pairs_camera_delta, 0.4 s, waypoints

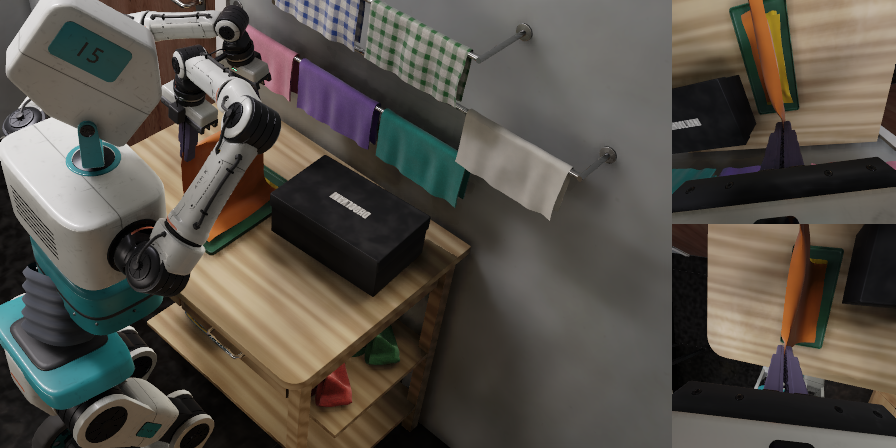R -330 -157 1942, -16 65 75, 72 59 -36, 3. L -190 -258 2068, 13 67 73, -73 -44 53, 3. Base. Camera 1480, 7 -71 -70

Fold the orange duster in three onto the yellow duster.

R: position x=-17 y=-2 z=+20 rotation rx=+0.2 ry=+0.0 rz=+0.1 grip=+2 | L: position x=-17 y=-1 z=+20 rotation rx=+0.0 ry=-0.1 rz=+0.1 grip=-3 | base forward=+0 left=+0 turn_left=+0.0
